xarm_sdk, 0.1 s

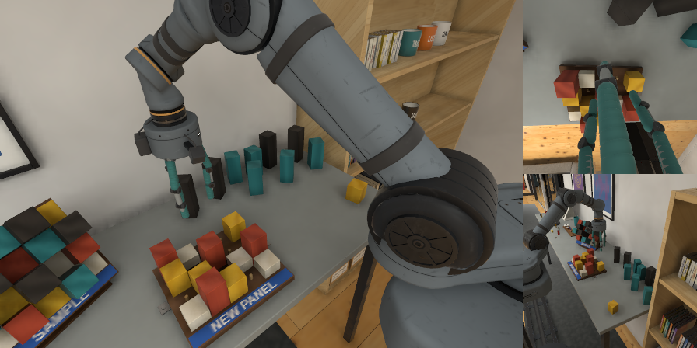R 577 235 158, 1 -1 -100, 69 -72 1, 72. Base. Camera 89 398 557, 65 -50 -57, -63 -77 -5
arm.set_servo_cartesian([576.7, 235.3, 158.1, 179.4, -0.2, 43.5])
arm.set_gripper_position(480)
base.move(0.0, 0.0, 0.0)

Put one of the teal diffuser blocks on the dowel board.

arm.set_servo_cartesian([595.4, 185.0, 158.1, 179.3, 0.2, 43.3])
base.move(-0.2, 0.0, 0.0)
